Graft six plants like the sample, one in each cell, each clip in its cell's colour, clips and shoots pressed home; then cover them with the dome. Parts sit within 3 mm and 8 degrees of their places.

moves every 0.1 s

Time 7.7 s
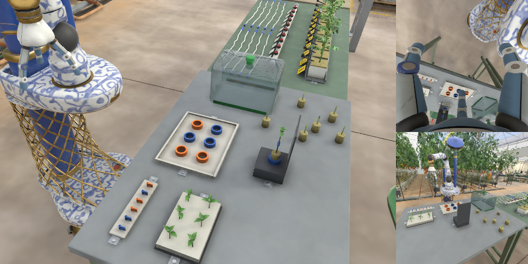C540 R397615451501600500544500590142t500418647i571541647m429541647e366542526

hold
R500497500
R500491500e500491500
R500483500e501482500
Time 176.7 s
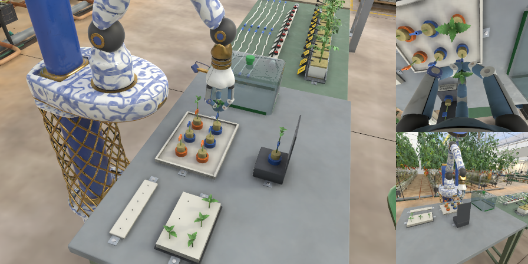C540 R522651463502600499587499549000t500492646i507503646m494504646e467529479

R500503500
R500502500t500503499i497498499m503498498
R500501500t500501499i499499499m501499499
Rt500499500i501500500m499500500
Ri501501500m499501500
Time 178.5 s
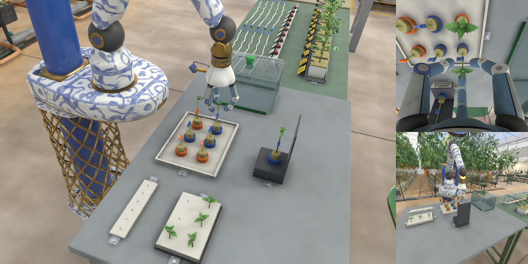C540 R522649462503600499579499561035t500475646i522513646m478513646e466528479

R500495500
R500494499
R500490500
R500484499
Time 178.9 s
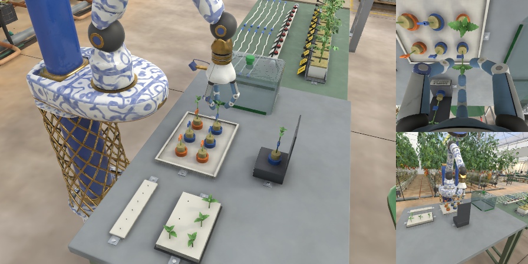C540 R522646463503600499577499564035t500475646i522513646m478513646e464528479

R499479491
R498479481500501500500
R497490467501503501500
R496503454501503501500
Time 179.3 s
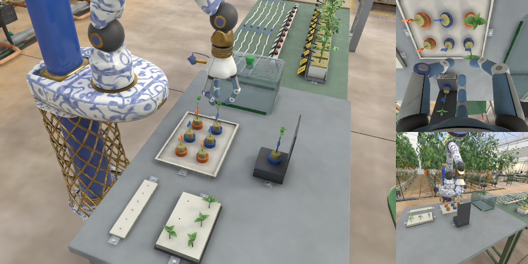C540 R521638454502600499578499562035t500475646i522513646m478513646e460526478

R496510448500503501500
R495511448500503500500
R495511449500503500500e513512479
R495511449499503500500
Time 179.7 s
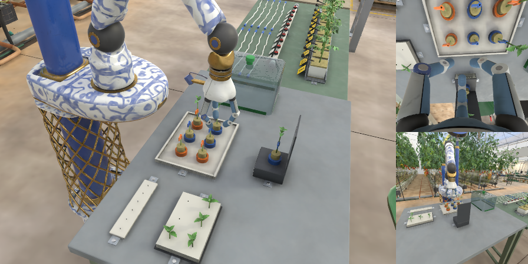C540 R519643431502600500581498559035t500475646i522513646m478513646e466531468

R496512449499503500500
R496512449499504500500
R496511448499503501500
R496511449500503501500
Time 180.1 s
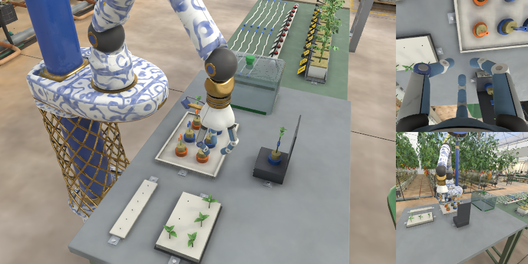C540 R517648408501600500584499555035t500475646i522513646m478513646e471539456

R495511449500503500500
R495511450499503499500
R496511456499503500500
R498511464499503500500
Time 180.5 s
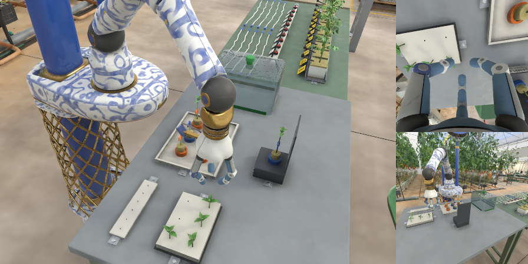C540 R515653387500600501586500551035t500475646i522513646m478513646e473549442

R499511476
R499510487
R499505495
R500501499
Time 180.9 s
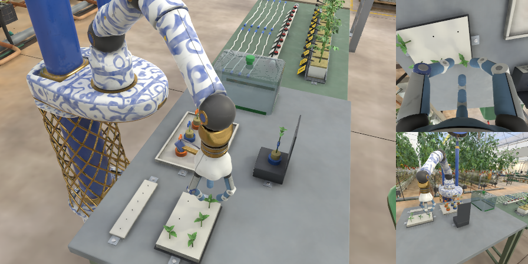C540 R514657380500600500587500550035t500475646i522513646m478513646e474555438

hold
hold
R500505501500501500500
R500510502500502500500
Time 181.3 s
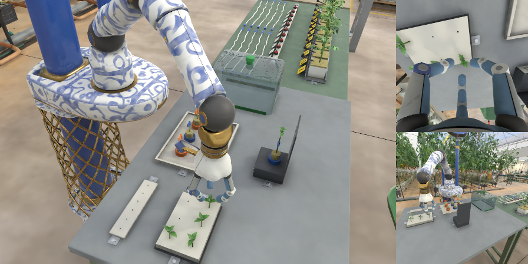C540 R514658380500600500587500549035t500475646i522513646m478513646e474555437

R500512502
R500512501
R500511500
R500510500t500502500i499499500m501499500
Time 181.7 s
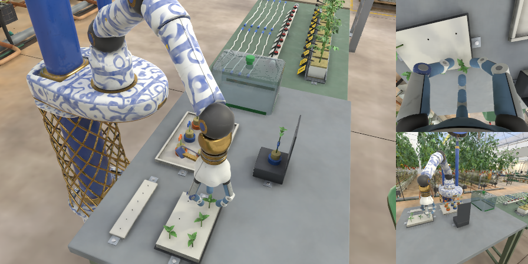C540 R514664380500600500588500548035t500475646i522513646m478513646e475557436

R500508500t500508500i494496500m506496500
R500505500t500511500i491494500m509494500
R500503500t500511500i490494500m510494500
R500503500t500501500i499499500m501499500
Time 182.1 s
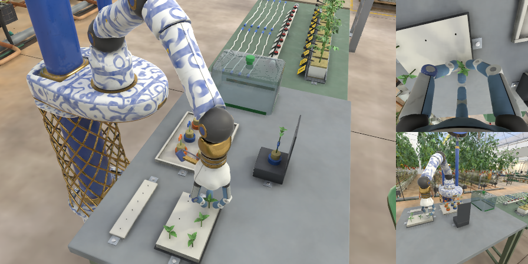C540 R514666380500600500588500548015t500485647i514508646m486508647e475559436

R500503500t500502499i497498498m504498498
R500503500m502499498
R499503500t500505499i495498499m505498499
R499503500t500500501i501501501m500500501
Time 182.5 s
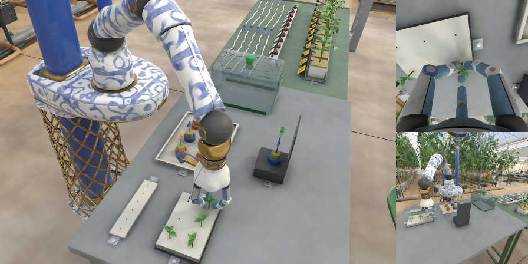C540 R514667380500600500588500548010t500487646i511506645m488507645e476559435

R500503500t500503501i499500502m502499502
R500503500t500499501i501501501m499501501
R500503500t500504498i495497498m505497498
R500503500t500502500i498499500m502499500
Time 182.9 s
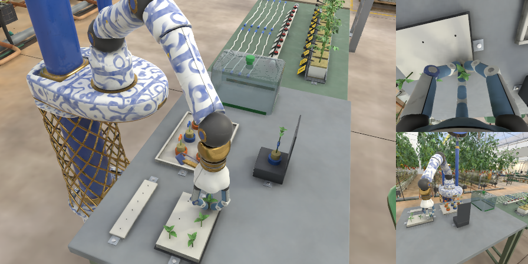C540 R514669380500600500588500548009t500488646i511507646m489506646e476560435

R500502500t500504500i497498500m504498500
Ri498499501
Rt500504500i497498500m504498500
Rt500504500i496498500m504498500
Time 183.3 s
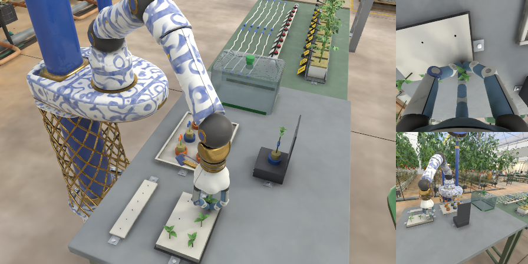C540 R514669380500600500588500548001t500492647i508505646m493504647e476560435

Rt500499500i496498500m504497500
Rt500501499i498499499m502498499
Rt500505497i495497496m506496496
R500499500m505497496
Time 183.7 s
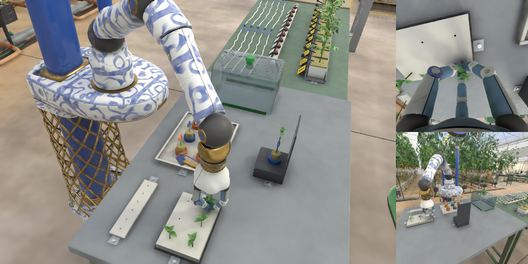C540 R514669380500600500588500548000t500492646i507504646m494503647e476560435

R500494500i496497497
R500487501500501500500
R498481507500507500500t500504498
R497478515500514500500m505498497
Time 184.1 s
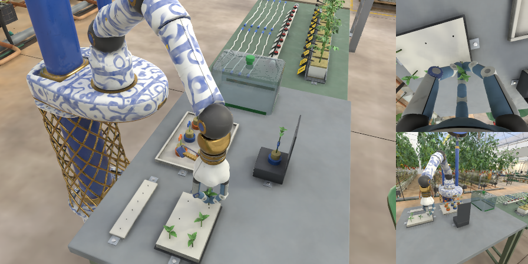C540 R514663382501600500591500541000t500493646i507504646m494503646e475557437

R494480527500522500500
R491484538500528501500
R490486543500531501500
R490487545501532500500
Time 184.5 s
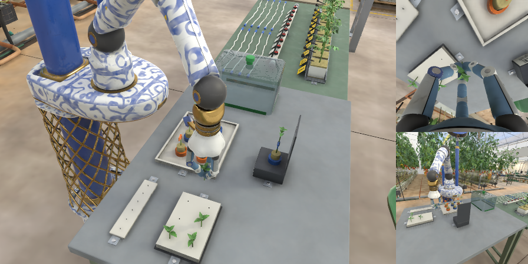C540 R511657396500600499600500506000t500493646i507504646m494504646e474545449

R490487545501532500500
R490487545500532501500e495478537
R490488545500532501500e493480537
R490488545501531500500e488482534
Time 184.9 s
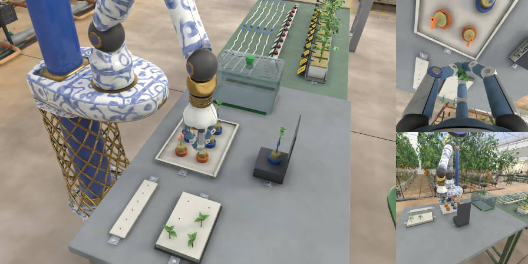C540 R506651419501600499588499453000t500493646i507504646m494504646e471535465

R490488545501531500500
R490488545501532501500
R490488545500532501500
R490488544500531500500
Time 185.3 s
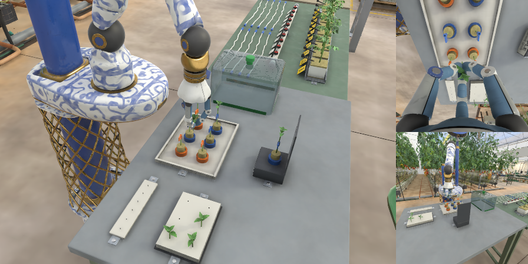C540 R502646439501600499556499417000t500493646i507504646m494504646e463527480

R491490540501528500500
R493494533501524500500
R495501522500517501500
R497505512500510501500
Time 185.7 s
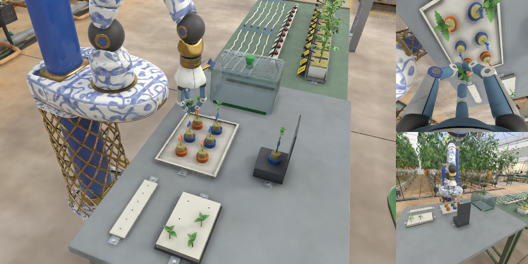C540 R499644452500600499528499404000t500493646i507504646m494504646e454524486

R499506505501505500500i496498498m503497498
R500504501t500503499m502498499
R500502500
R501501500i497498498m503498498
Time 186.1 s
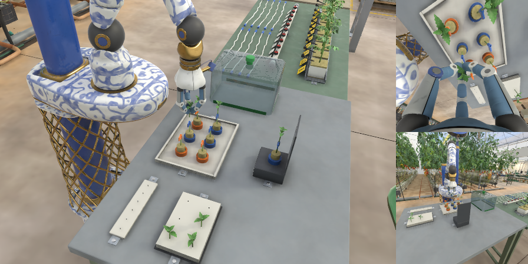C540 R499646452500600500525500403000t500493646i507504646m493504647e455524486

hold
R500500500
hold
hold
R500504501
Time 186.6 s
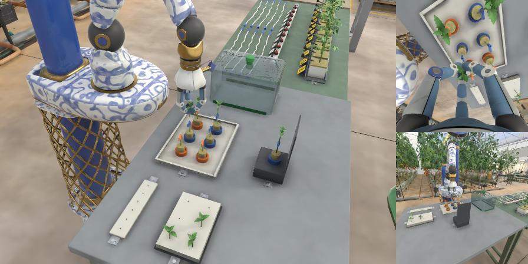C540 R499646452500600500525500403000t500493647i507504646m493504646e455524486

R500508501
R500507501
R500505500
R500504500
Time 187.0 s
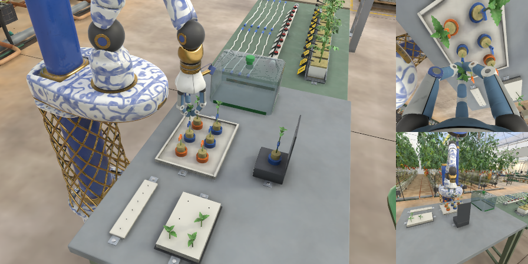C540 R499649453500600500525500403000t500493646i507504646m493504646e458525486

R499503499
R499502499
R499502499
hold
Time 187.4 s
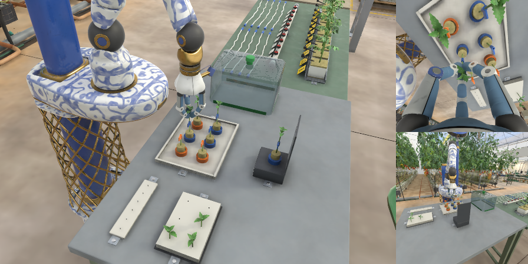C540 R499650452500600500525500403000t500493647i507504646m493504646e459525485

R500501500
R500502500
hold
hold
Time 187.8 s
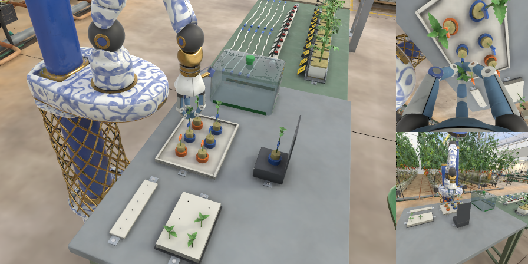C540 R499651452500600500525500403000t500493647i507504646m493504646e460525485

hold
R500502500
R500503500
R500503500
R500503500
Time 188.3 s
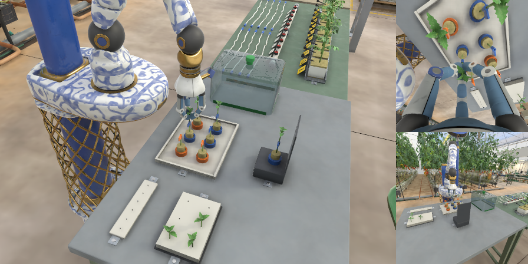C540 R499652452500600500525500403000t500493646i507504646m493504646e460526485

hold
R500501500
R500499500t500504498i497497499m504499499
R500497500i497497498m505498498
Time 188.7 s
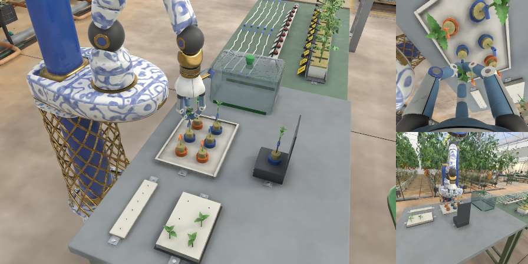C540 R499652452500600500525500403000t500493646i507504646m493504646e461526485

R500496500i496496498
R500496500t500503498i497497498m503498498
hold
R500499500
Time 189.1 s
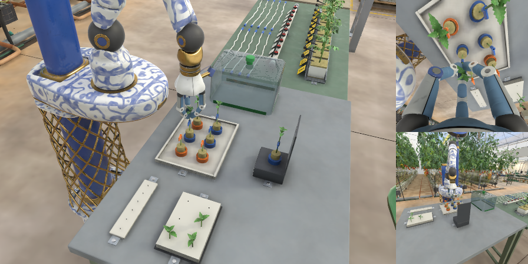C540 R499651452500600500525500403000t500493646i508504646m494504646e459525485

hold
hold
hold
hold
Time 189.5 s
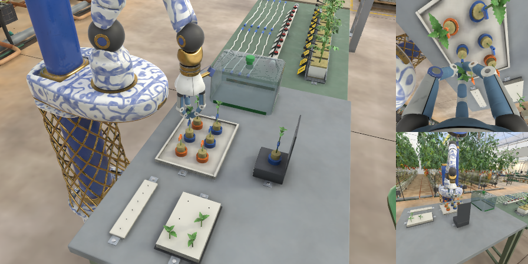C540 R499651452500600500525500403000t500493646i508504646m494504646e459525485

R500501500
R500503500
R500504500
Rt500502499i497499499m502499499
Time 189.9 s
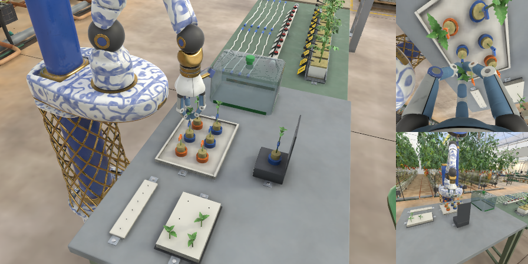C540 R499652453500600500525500403000t500493646i508504646m494504646e460526485

R500501500t500501500i499500500m501500500
Rt500499500i501500500m499500500
Rt500499500i501500500m499501500
Rt500498500i502501500m498501500
Rt500497500i503501500m498501500
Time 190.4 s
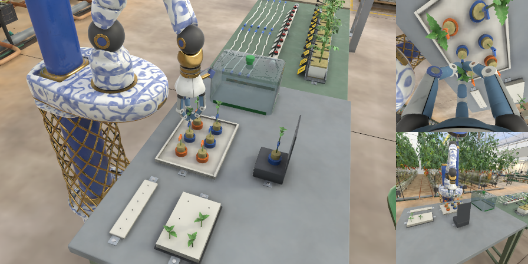C540 R499652453500600500525500403003t500492646i509505646m492505647e461526485

Rt500497500i503502500m497502500
Rt500497500i502501500
Rt500497500m497501500
hold
Rt500497500i502501500m497501500
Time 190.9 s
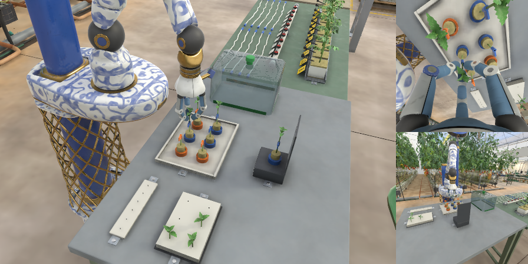C540 R499652453500600500525500403010t500487646i511506646m489507647e461526485

R500498500t500492500i507504500m493504500
R500496500t500488500i511507500m489506500
R500496500
R500496500
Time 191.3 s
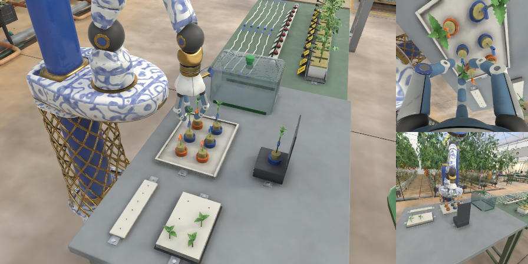C540 R499651452500600500525500403033t500475646i521512646m479512646e460525485

R500496500
R500496500
R500496500
R500496500
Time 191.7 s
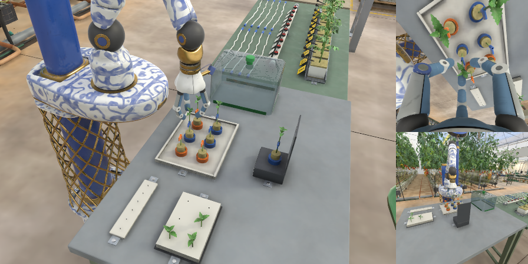C540 R499649452500600500525500403036t500474646i522513646m477513647e458525486

R500496500
R500494500
R500489500
R499483498500499500500
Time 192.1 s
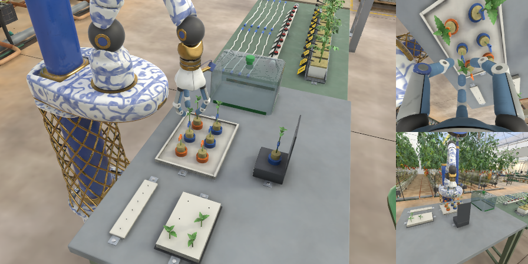C540 R499645452500600500525500403036t500474646i522513646m477513647e455524486

R495479491500495500500
R491479481500491501500
R485489467500487501500
R480502455500483500500
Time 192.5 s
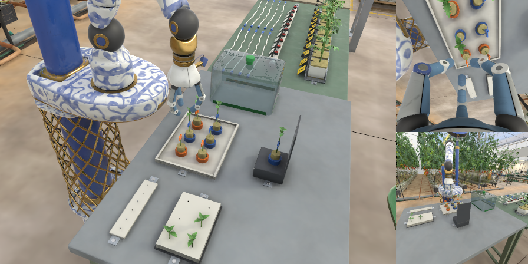C540 R493639441500600500541500409036t500474646i522513646m477513647e449523484

R478508451500482500500
R478509450500482501500
R480510450500481501500
R483510449499481500500
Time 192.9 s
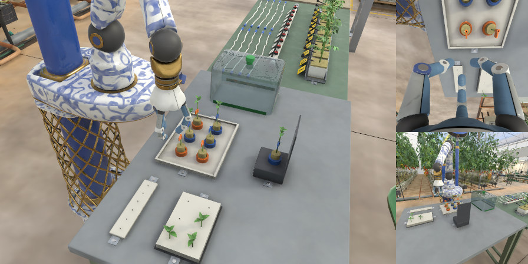C540 R484643419500600501565501424036t500474646i522513646m477513647e457526475

R488510448499481500500
R492510447499481500500
R498511447499481500500
R502511447500481500500
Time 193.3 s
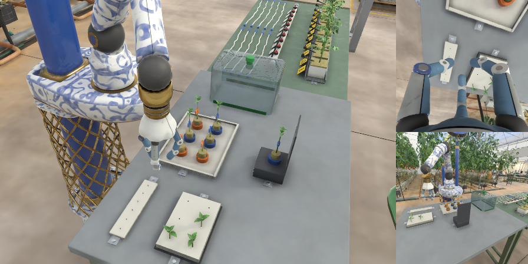C540 R481647396500600501584500445036t500474646i522513646m477513647e464534459

R507510447500481500500
R511510447499481499500e513529464
R514510448499481499500e511532465
R516510449499482500500
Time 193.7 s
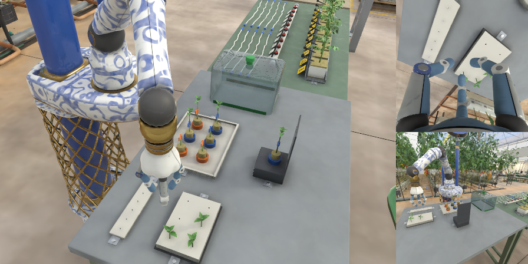C540 R485652372500600501596501471036t500474646i522513646m477513647e469547442

R514510454499484500500
R512510462499486499500
R509510474498489499500
R506509486498493499500
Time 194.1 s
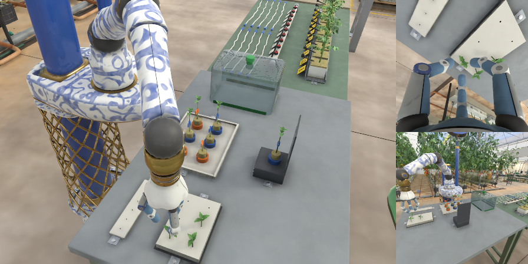C540 R489656358500600500599500490036t500474646i522513646m477513647e469561430

R504505495
R502501499
R501499500500500500500
hold
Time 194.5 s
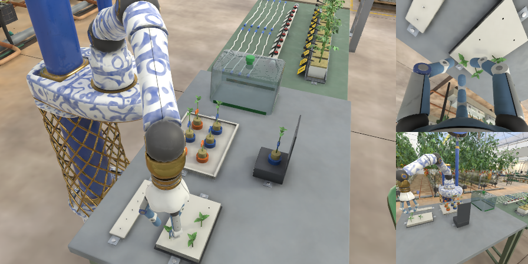C540 R490657357500600500600500491036t500474646i522513646m477513647e469563428

R500500500
R500501500
R500505501
R500509501500501500500
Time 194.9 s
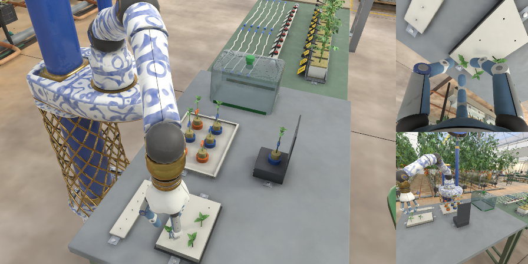C540 R490658357500600500600500491036t500474646i522513646m477513647e469563428

R500512501
R500512501
R500511500
R500510500t500502500i498499500m502499500
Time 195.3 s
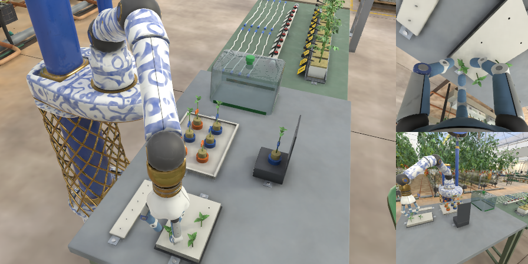C540 R490663357500600500600500491036t500474646i522513646m477513647e470565427

R500507500t500508500i493496500m507496500
R500505500t500511500i490494500m510494500
R500504500t500511500i490494500m511494500
R500503500t500502500i497498499m503499499
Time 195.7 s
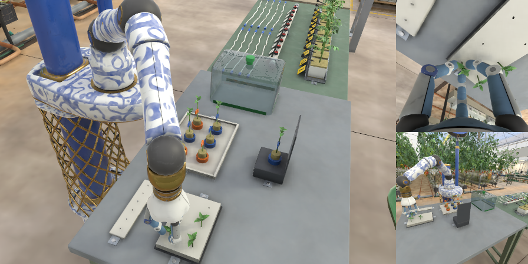C540 R490666357500600500600500490015t500485647i513508647m486507647e470567426

R500503500t500501499i497498498m503499498
R500503500
R500503500t500505499i496498499m505497499
R500503500
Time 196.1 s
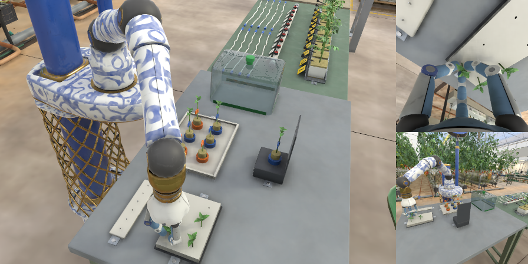C540 R490667357500600500600500491010t500487646i511506645m489506645e470567426

R500503500m504498499
R500503500
R500503501i499499500
R500503501t500501500
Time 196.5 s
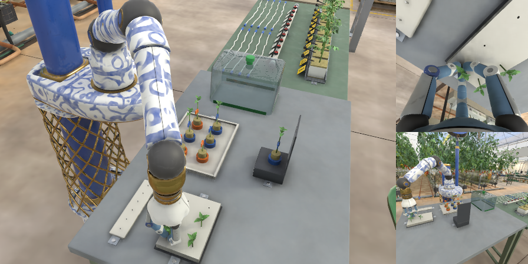C540 R490669357500600500600500490005t500489645i509505645m491505645e470568426

Rt500498501i503501502m497502502
Rt500501499i498499499m502499499
Rt500500501i501501502m499501502
Rt500503501i497499501m502499501
Ri498499501
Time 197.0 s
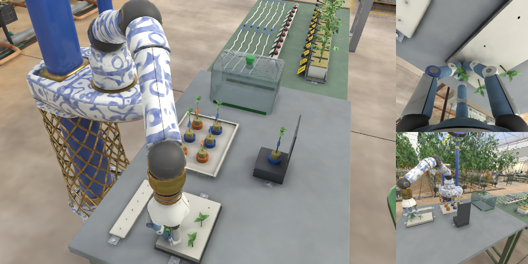C540 R490669357500600500600500490004t500490647i509505647m491505646e471568426

Rt500504500i496497500m503498500
R500499500t500505500i496497500m504497500
R500494500t500503500i498498500m501499500
R500487501500501500500t500503498i496498497m505497497
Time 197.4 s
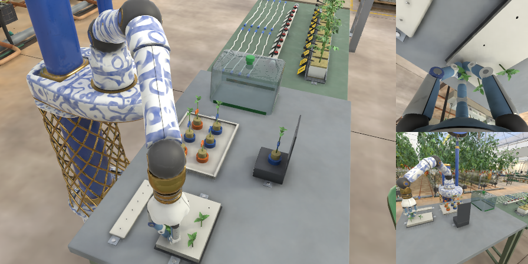C540 R490667357500600500600500490000t500493648i507504648m492505648e470568426

R502481507500504500500t500504497i494497496m506496496
R504478515500508500500
R508481529500513500500m505497497
R511485542500516500500
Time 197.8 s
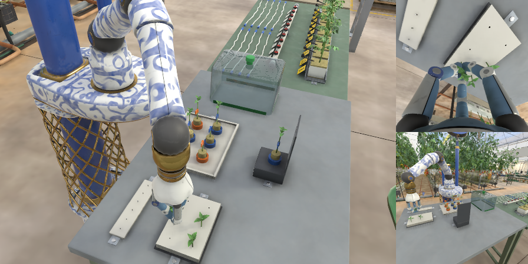C540 R493659367501600500597499475000t500493647i506504647m493504647e472559433

R513488548500518500500
R514489549500519501500
R514489549501519501500e510477538
R514489550501519500500
